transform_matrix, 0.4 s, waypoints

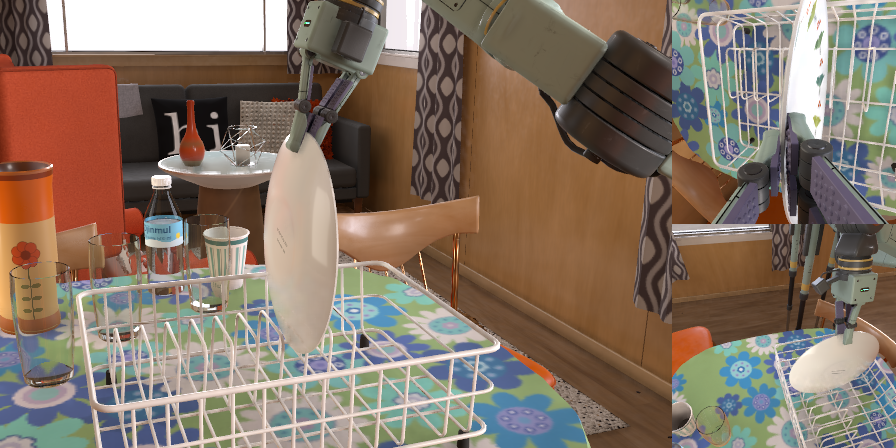R 736 -307 1073, 37 -1 -93, -93 0 -37, 3. Camera 1006 504 1200, -35 -90 -26, -93 36 1
matrix: -0.002 -0.931 0.365 0.736 -1.000 -0.002 -0.011 -0.307 0.010 -0.365 -0.931 1.073; gripper: 0.003

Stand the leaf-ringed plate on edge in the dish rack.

matrix: -0.002 -0.942 0.336 0.740 -1.000 -0.004 -0.018 -0.307 0.018 -0.336 -0.942 1.038; gripper: 0.000
